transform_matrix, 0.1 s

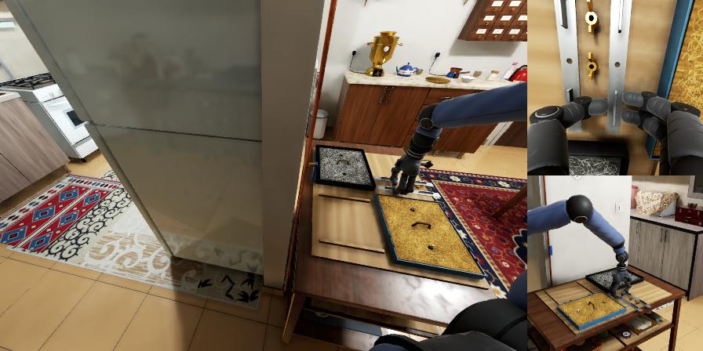R 646 -767 27, 0 1 -100, -91 41 1, 18, tips 0 -21 158, 15 20 160, -15 20 160. Base. Camera 138 -27 654, 75 -16 -64, -22 -98 -1
matrix: -0.408 -0.913 -0.003 0.646 -0.913 0.408 0.008 -0.767 -0.006 0.006 -1.000 0.027; gripper: 0.018; thumb: 0.000 -0.021 0.158; index: 0.015 0.020 0.160; middle: -0.015 0.020 0.160
base: 0.000 0.000 0.000

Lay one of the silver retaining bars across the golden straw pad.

matrix: -0.408 -0.913 0.000 0.645 -0.913 0.408 0.007 -0.766 -0.007 0.003 -1.000 0.018; index: 0.015 0.019 0.160; middle: -0.015 0.019 0.160
